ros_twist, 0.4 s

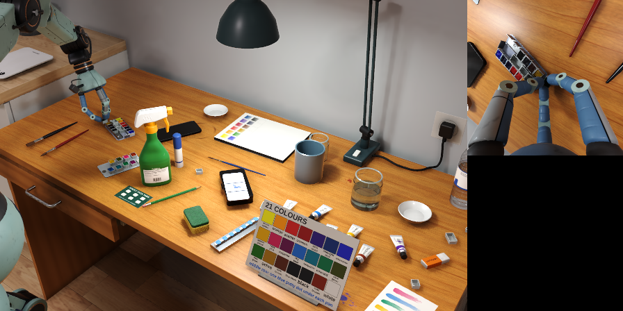R 549 177 779, -8 -41 -91, 17 89 -41, 10, tips 0 -11 144, 14 5 146, -12 4 146. Base. Camera -443 -1009 1615, 68 47 -56, 56 -83 -1

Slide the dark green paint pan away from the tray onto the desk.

twist: {linear: {x: 0.011, y: 0.052, z: 0.003}, angular: {x: 0.00, y: 0.00, z: 0.00}}
gripper: {position: 0.000}
thumb: {thumb_x: 0.000, thumb_y: 0.000, thumb_z: 0.000}
index: {index_x: 0.000, index_y: 0.000, index_z: 0.000}
middle: {middle_x: 0.000, middle_y: 0.000, middle_z: 0.000}
cmd_vel: {linear: {x: 0.000, y: 0.000}, angular: {z: 0.000}}
